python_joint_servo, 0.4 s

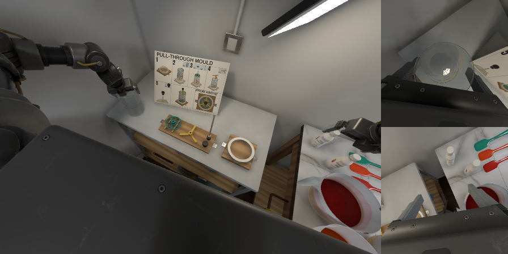R joints 100 60 -98 124 -84 -20 -9, 507 -403 271, 40 -13 -91, -31 -95 0, 110. L joints 95 68 -121 101 -54 -24 -25, 505 553 141, 32 23 -92, 58 -81 0, 110. Torso joints 887. Base. Head 21 59. Camera 114 24 707, 48 19 -86, 36 -93 0
right.servo_j([1.743, 1.042, -1.714, 2.158, -1.466, -0.354, -0.151])
right.gripper.move(0.110)
left.servo_j([1.664, 1.191, -2.111, 1.756, -0.945, -0.414, -0.444])
left.gripper.move(0.110)
torso.move(0.887)
base.move(0.000, 0.000, 0.000)
head.move(0.371, 1.031)

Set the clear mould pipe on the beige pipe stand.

left.servo_j([1.664, 1.191, -2.111, 1.755, -0.943, -0.414, -0.445])
left.gripper.move(0.070)
head.move(0.372, 1.028)
